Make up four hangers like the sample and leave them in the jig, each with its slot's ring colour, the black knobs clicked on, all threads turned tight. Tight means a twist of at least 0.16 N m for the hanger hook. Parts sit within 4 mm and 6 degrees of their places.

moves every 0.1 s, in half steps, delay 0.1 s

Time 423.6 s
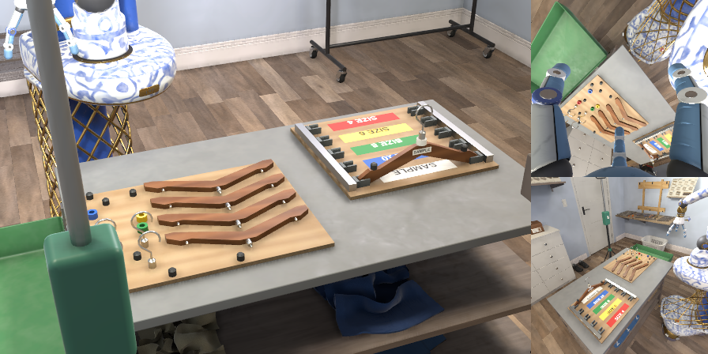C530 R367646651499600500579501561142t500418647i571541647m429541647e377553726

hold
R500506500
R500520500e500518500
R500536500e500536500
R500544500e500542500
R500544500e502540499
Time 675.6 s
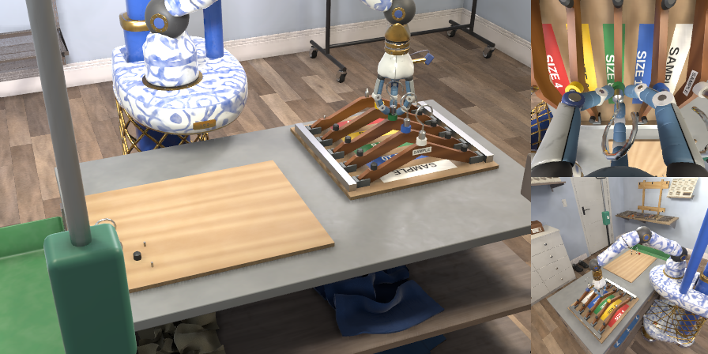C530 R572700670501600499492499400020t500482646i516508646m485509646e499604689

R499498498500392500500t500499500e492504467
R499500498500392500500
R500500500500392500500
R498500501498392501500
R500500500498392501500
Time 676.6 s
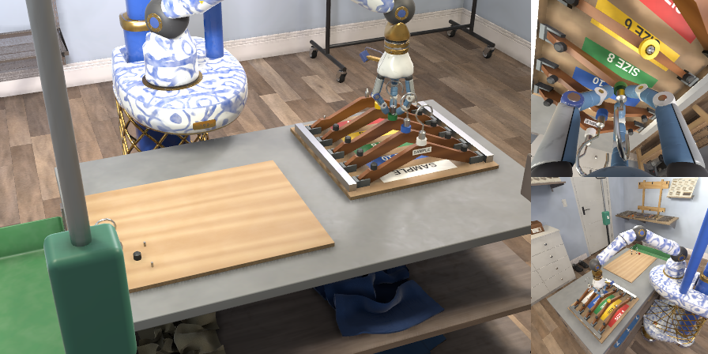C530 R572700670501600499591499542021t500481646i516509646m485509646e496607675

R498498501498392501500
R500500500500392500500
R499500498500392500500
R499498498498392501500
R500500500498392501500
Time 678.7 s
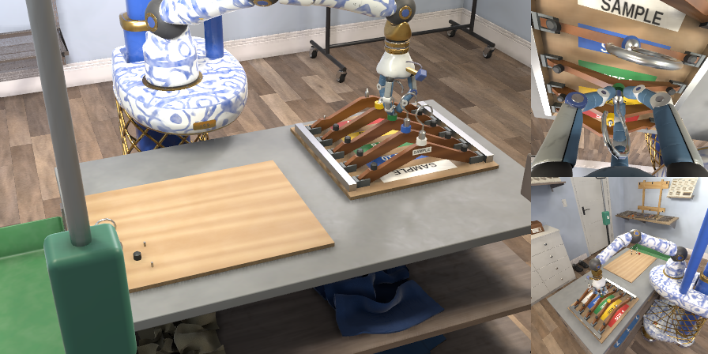C530 R572699670501600499400501497015t500485647i512507646m486509647e493617661

R498500501500504500500i496498500
R498500501500516500500i498499500
R500500500500552500500t500506498i497498498m506496498
R500500500500590500500t500508497i495497496m508495496
R501498502502606499500t500508497i494496496m509495496e502488511
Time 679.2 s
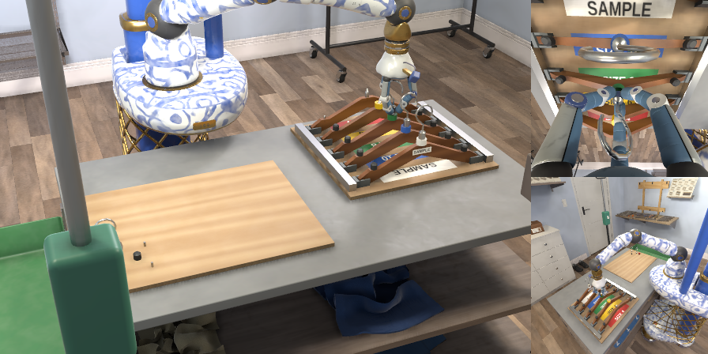C530 R572700670501600499403501526012t500485647i510505646m486509647e493616662

R500498500502608499500t500507497i493497496m508493496
R500498500500608500500t500508497i491498496m507490496
R501500502500608500500t500508496i489499495m507488495
R500500500500608500500t500509496
R500500500500608500500m507488494
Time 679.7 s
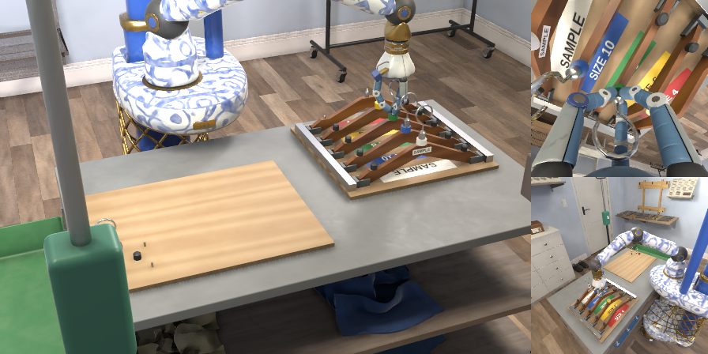C530 R572700670501600499474501596010t500487646i510503645m489510646e494612666

R500500500500608500500i489500495m507488494
R500498500500608500500
R500498500502608499500
R500498500502608499500e502488514
R500500500500608500500i490500496m508487494
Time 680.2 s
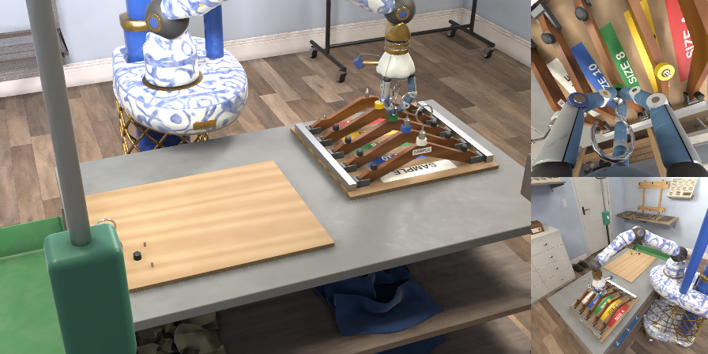C530 R572700670501600499570500571009t500487646i508504645m488510646e495608672

R500500500500608500500
R498500501500608500500
R499500498500608500500
R499500498500608500500
R497500500502608499500
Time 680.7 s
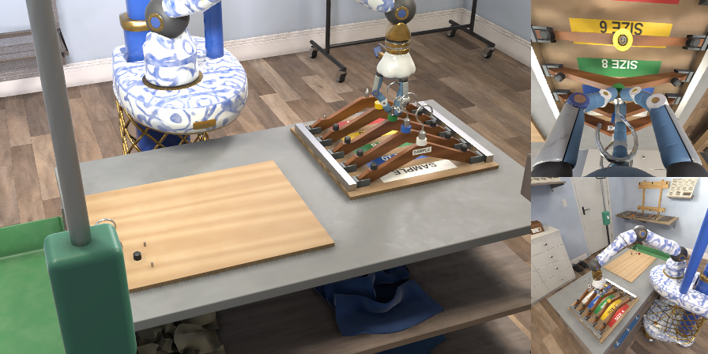C530 R572700670501600499597499476009t500488646i508505646m487510647e497606679

R497500500502608499500
R497502500500608500500
R496502498500610500500i489500495m510487493
R496502498500610500500
R496502498503608500500
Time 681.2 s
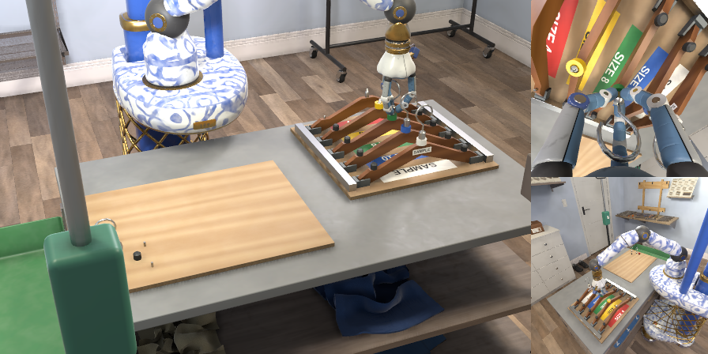C530 R572700670501600499527498404009t500488646i509505646m486508647e498604686

R496502498503608500500
R496502498500608500500m511490493
R497502500500608500500
R497502500500608500500e505502517
R497502500500608500500
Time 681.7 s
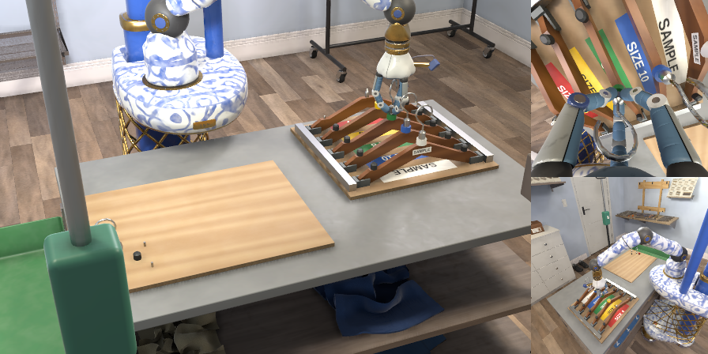C530 R572700670501600499431500428009t500488646i508505646m486507647e500604692

R497500500500608500500
R498500501502604499500i490500496m512491493
R500502500502582499500
R500500500500558500500
R500500500500530500500
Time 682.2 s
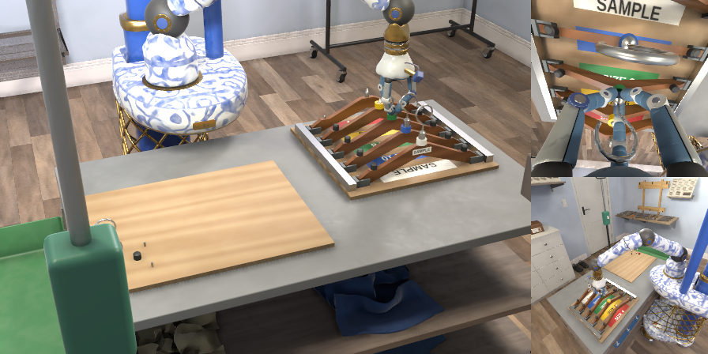C530 R572700670502600499400502505009t500488646i508506646m486508647e501604698

R500502500500508500500m513491492
hold
R500500500
Rt500505498i493499497m510493495
R500500500500502500500t500502499i497500499m504498498
Rt500499500i501500500m499500500e504502507
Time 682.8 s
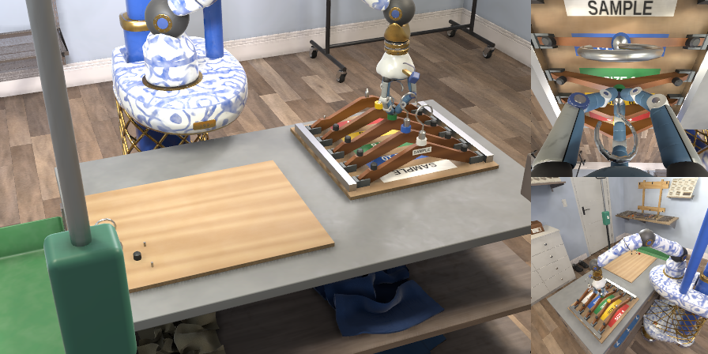C530 R572700670501600499402502519010t500488646i508506646m486508647e502605699

Rt500499500i501501500m499500500
R500502500500492500500t500498500i501501500m499500500
R500500500500452500500t500497500i502502500m498501500e500502497
R500500500498412501500t500497500i503502500m497501500
R500498500498396501500
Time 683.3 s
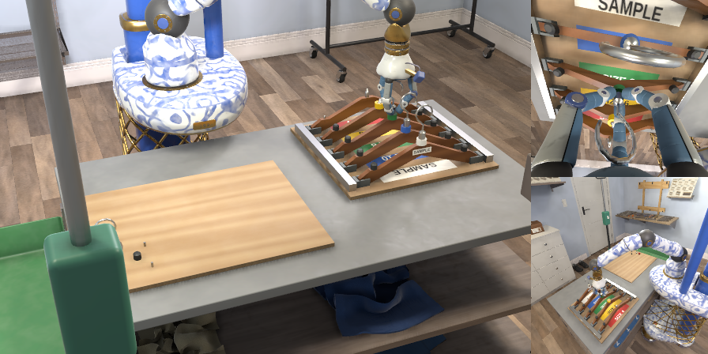C530 R572700670501600499400501494016t500485646i511507646m483510647e502605699

R499498498500392500500i501501500m500500499
R499498498500392500500t500499500i502501500m502499500
R500498500500392500500i502501500m502499500
R500498500500392500500
R500498500500392500500t500499500i502501500
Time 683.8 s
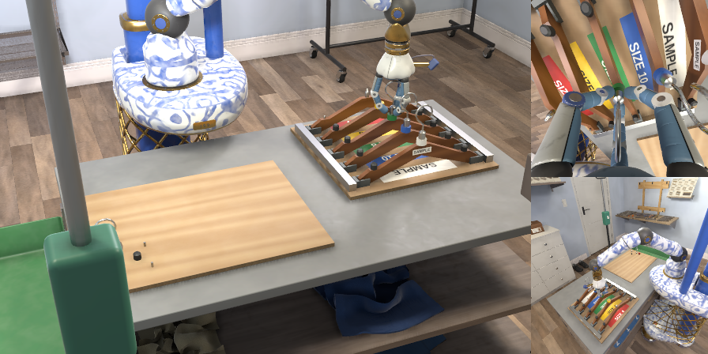C530 R572700670501600499455499411019t500483646i514509646m483509647e500604693

R500500500500392500500
R499500498500392500500
R497498500498392501500
R498498501498392501500
R500500500500392500500
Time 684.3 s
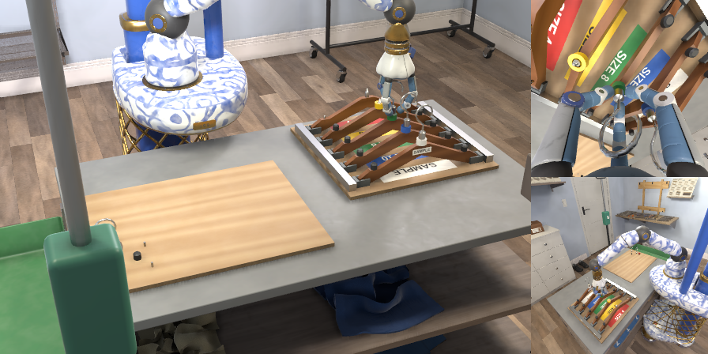C530 R572700670501600498554498416021t500482646i515510646m484509647e498604686

R502500499500392500500
R500498500500392500500i501500501
R500500500500392500500
R499500498498392501500
R500498500498394501500
